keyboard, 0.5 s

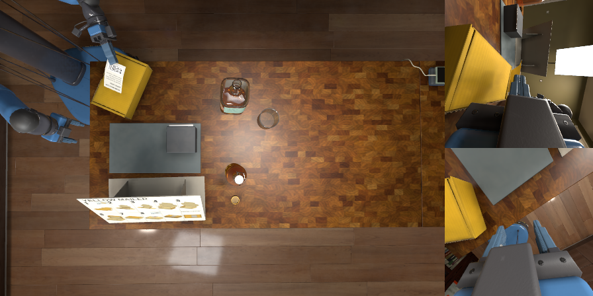R -569 1054 80, 19 98 -9, -40 0 -92, 60. L -406 1008 349, 30 26 -92, -14 -94 -31, 0. Base. Camera 1175, 1 100 2, 100 -1 0

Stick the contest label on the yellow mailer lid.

L> f31 w1 x1
